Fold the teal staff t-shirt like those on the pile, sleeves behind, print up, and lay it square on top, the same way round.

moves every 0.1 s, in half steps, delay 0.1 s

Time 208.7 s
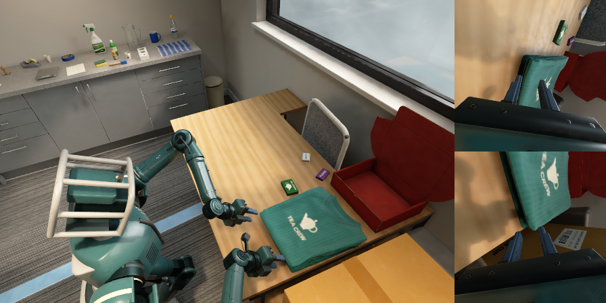C542 R532737357569567528562426526035e484675272 L511737406569567527563426524034e444669453

R496468502488488502500 L498468506508514510500
R496466502486488503503 L500466506508516512503
R496464504484486503500 L498464508508516512500
R496462502484484503504 L498462508510516512504
R494462502482484503500e488466508 L498462506510518512500
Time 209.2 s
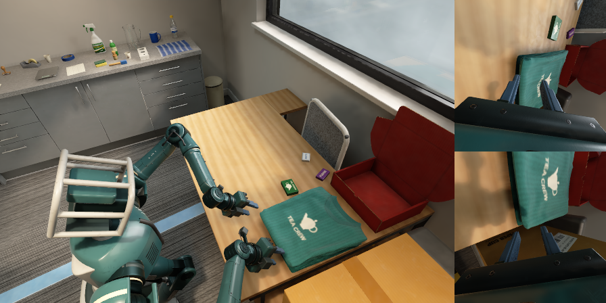C542 R530728358563573527560432543046e482669273 L510728408565572523573432510046e439663456

R494462502482484503504e488464510 L496462506509518514504
R494460502480484503500 L496460510509518514500
R494460500480482503504 L496460508511520514504
R494462504480482503500 L496462508511522516500
R494462502478482503504 L496464508511522516504
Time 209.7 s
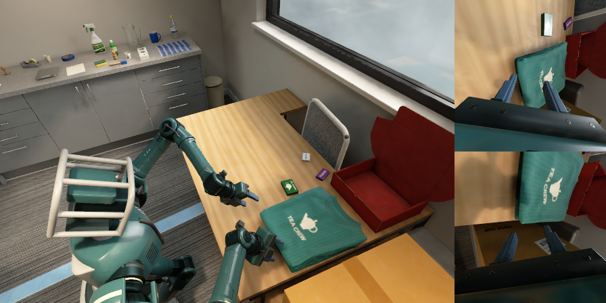C542 R529717358557579523553444564055e478660274 L509717410559579519581442489054e434658458

R494464502478480503500 L496464508511522516500
R494466502478480505505 L496466508511522516505
R494468502480478503500 L496468506513524517500
R494470502482476503506 L496470506513528515506
R494472502484474503500 L496472504512530512500
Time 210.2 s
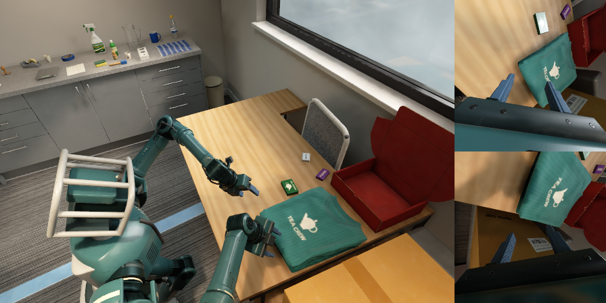C542 R527707359550585517539460583068e477655278 L508707412550585516583458464068e431655459

R492472504484472501505 L496472506512530512505
R492472504484472501500 L496474506514530511500e492492498
R494474502484472503505 L496474504514530511505e494492498
R494476502486474503500 L496476504512530510500e498496498
R494478504486474501505 L494478504512528512505
